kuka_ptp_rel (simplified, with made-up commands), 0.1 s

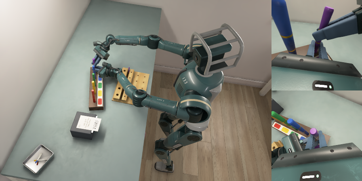R joints 86 15 -78 35 -72 58 -43, 730 -94 119, 42 58 -70, 81 -59 0, 15. L joints 81 -6 -104 46 10 -36 -86, 732 -95 72, 92 -25 -29, -27 -96 0, 14. Torso joints 442. Base. Camera 291 889 1219, 7 -60 -80, -97 -22 7

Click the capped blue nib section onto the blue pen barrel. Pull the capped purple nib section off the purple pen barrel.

R: GRIP(0.0)
L: GRIP(0.1)
